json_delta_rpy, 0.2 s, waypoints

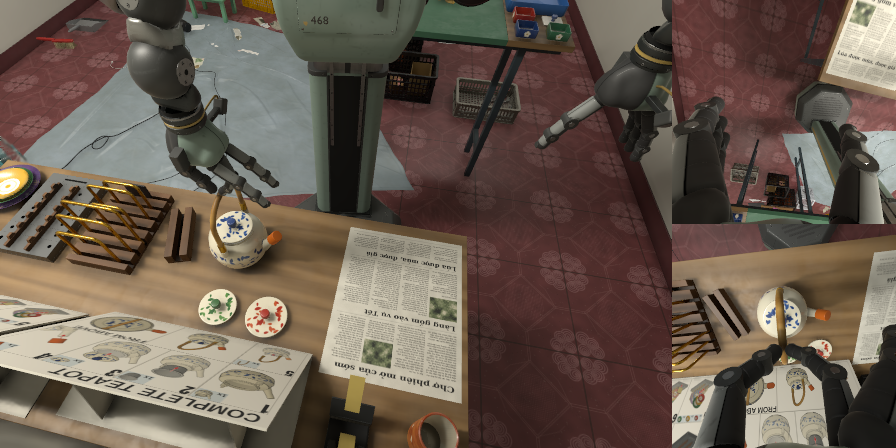R 459 -222 1022, -1 2 -100, 18 98 1, 3, tips 0 -11 144, 23 103 129, 0 9 146, -23 102 129. L 383 426 1091, 0 0 -100, 0 -100 0, 126, tips 0 76 145, 23 -74 147, 0 -74 147, -23 -74 147. Base. Camera 867 15 1506, -57 -3 -82, -5 100 0

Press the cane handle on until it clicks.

{"right": {"position": {"x": -0.2, "y": -0.1, "z": -8.4}, "rotation": {"roll": 0.1, "pitch": -0.1, "yaw": 0.2}, "grip": 0.00, "thumb": {"thumb_x": 0.0, "thumb_y": 5.9, "thumb_z": -0.9}, "index": {"index_x": 0.0, "index_y": -0.2, "index_z": -0.1}, "middle": {"middle_x": 0.0, "middle_y": -7.9, "middle_z": -1.3}, "ring": {"ring_x": 0.0, "ring_y": 0.1, "ring_z": -0.1}}, "left": {"position": {"x": 0.0, "y": 0.8, "z": -0.3}, "rotation": {"roll": 0.0, "pitch": -0.1, "yaw": 0.0}}, "base": {"forward": -0.1, "left": 0.6, "turn_left": 0.1}}
